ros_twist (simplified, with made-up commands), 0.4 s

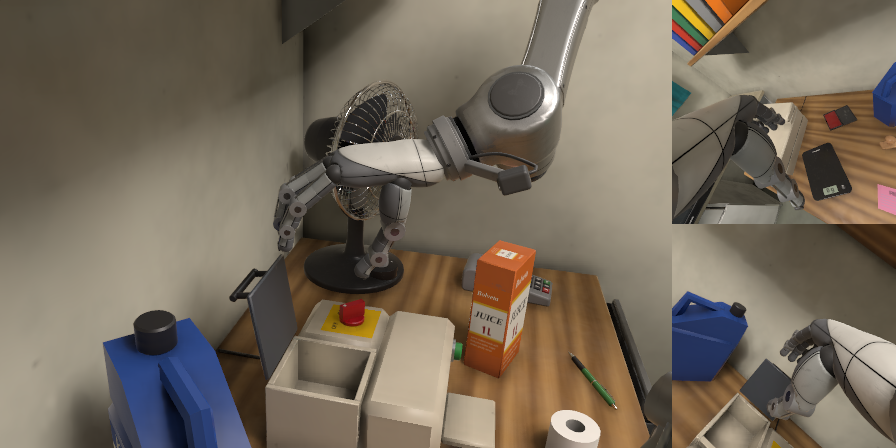R 583 -498 242, 36 -19 -91, 81 -43 41, 70, tips 12 8 134, 25 94 135, 6 94 135, -11 95 131. L 649 -64 396, 0 0 -100, -100 0 0, 104, tips 9 10 133, 25 -112 135, 6 -113 135, -11 -113 131. Camera 844 -12 507, -45 -80 -39, -88 48 2

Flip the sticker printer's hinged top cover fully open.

finished: true
